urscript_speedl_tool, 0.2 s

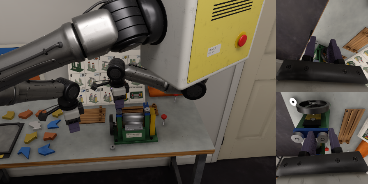R -91 652 848, 0 100 0, -26 0 97, 32. L -257 641 688, 0 100 0, -39 0 92, 31. Base. Camera 830, 0 57 82, 100 1 0

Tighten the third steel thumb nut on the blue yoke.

speedl(in_tool([0.001, 0.003, 0.001, 0.00, 0.00, -1.89]), a=5) # right
rq_move(167) # right
speedl(in_tool([0.000, 0.000, 0.000, 0.00, 0.00, 0.00]), a=5) # left
rq_move(171) # left
set_base([0.000, 0.000, 0.00])
